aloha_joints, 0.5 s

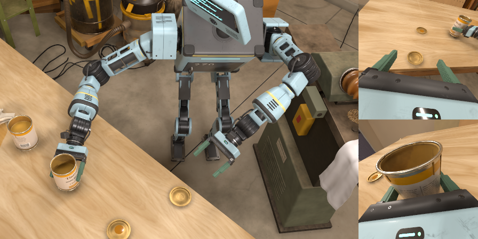R joints 48 63 -6 82 -142 19 26, 652 -638 128, 95 -21 -25, -21 -98 0, 90. L joints 150 7 -130 84 -32 -4 -26, 666 -111 211, 49 -75 -44, -85 -53 -2, 104. Torso joints 247. Camera 1421 -355 1402, -63 10 -77, 8 99 7
[2.627, 0.120, -2.267, 1.462, -0.564, -0.077, -0.454, 0.95, 0.834, 1.095, -0.099, 1.439, -2.483, 0.333, 0.452, 0.81, 0.247]

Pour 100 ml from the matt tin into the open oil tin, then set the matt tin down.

[2.630, 0.121, -2.267, 1.464, -0.564, -0.077, -0.454, 0.95, 0.834, 1.077, -0.107, 1.426, -2.504, 0.315, 0.459, 0.73, 0.245]
